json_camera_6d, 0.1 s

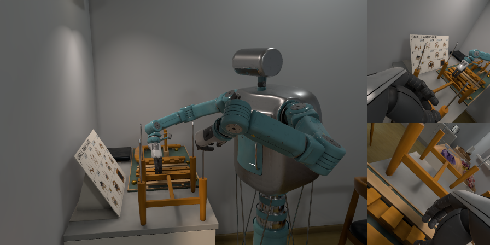R -125 239 1488, 2 98 22, 12 22 -97, 33, tips 15 23 124, 24 71 125, 6 71 125. L 97 70 946, 34 39 86, 94 -21 -28, 8, tips 15 -35 124, 24 -58 125, 6 -59 125. Base. Camera 1387, -1 -98 -22
{"right": {"position": [-0.125, 0.239, 1.488], "rotation": [0.992, -0.042, 0.116, 0.123, 0.216, -0.969], "gripper": 0.033, "thumb": [0.015, 0.023, 0.124], "index": [0.024, 0.071, 0.125], "middle": [0.006, 0.071, 0.125]}, "left": {"position": [0.097, 0.070, 0.946], "rotation": [-0.072, -0.899, 0.432, 0.938, -0.209, -0.277], "gripper": 0.008, "thumb": [0.015, -0.035, 0.124], "index": [0.024, -0.058, 0.125], "middle": [0.006, -0.059, 0.125]}, "base": [0.000, 0.000, 0.000]}

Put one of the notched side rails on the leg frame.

{"right": {"position": [-0.125, 0.242, 1.488], "rotation": [0.993, -0.041, 0.115, 0.121, 0.217, -0.969], "gripper": 0.033, "thumb": [0.015, 0.023, 0.124], "index": [0.024, 0.071, 0.126], "middle": [0.006, 0.071, 0.125]}, "left": {"position": [0.097, 0.070, 0.946], "rotation": [-0.072, -0.899, 0.432, 0.938, -0.209, -0.278], "gripper": 0.008, "thumb": [0.015, -0.035, 0.125], "index": [0.024, -0.058, 0.125], "middle": [0.006, -0.059, 0.125]}, "base": [0.000, 0.000, 0.000]}
